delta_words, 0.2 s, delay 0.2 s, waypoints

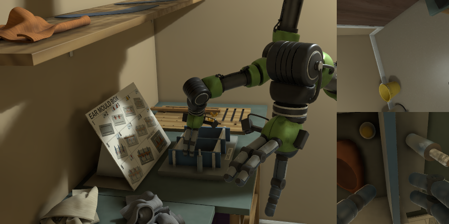R 49 613 1395, -19 97 -13, -23 -17 -96, 38, tips 0 -28 146, 12 26 146, -12 27 146. L 130 366 641, -52 69 -50, 50 72 48, 126, tips 0 75 145, 12 -74 147, -12 -74 147. Base. Camera 690, -2 31 95, 100 5 0

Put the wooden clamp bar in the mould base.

R left 10 up 52 away 36 tipaway 0 close 1t500500500i500500500m500500500 L right 0 tipaway 0 B500500500
